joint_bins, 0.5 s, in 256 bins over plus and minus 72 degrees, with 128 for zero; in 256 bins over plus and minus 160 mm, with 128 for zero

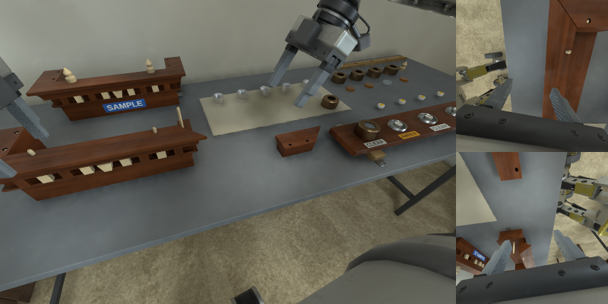R joints 133 72 -121 101 -51 84 117, 401 -291 1023, 0 48 -88, -100 0 0, 80. L joints 107 42 -89 101 -75 99 130, 432 170 1011, 0 0 -100, 94 -34 0, 72. Torso joints 347. Base. Head -24 46. Camera 115 -33 1221, 63 -28 -72, -41 -91 0

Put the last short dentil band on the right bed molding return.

128 127 128 127 128 128 128 186 128 128 128 127 128 128 128 166 128 16 128 128 128 128
